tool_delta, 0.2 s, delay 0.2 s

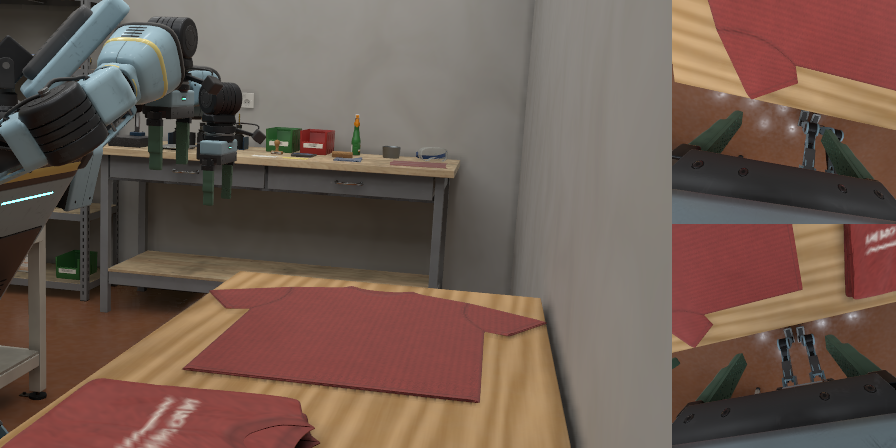R -282 147 1494, 0 100 0, -19 0 -98, 110. L -242 254 1835, 0 100 0, -19 0 -98, 110. Base. Camera 492, 1 16 99, 100 -5 0

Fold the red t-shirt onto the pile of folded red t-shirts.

R500501500 L500501500 B483560500
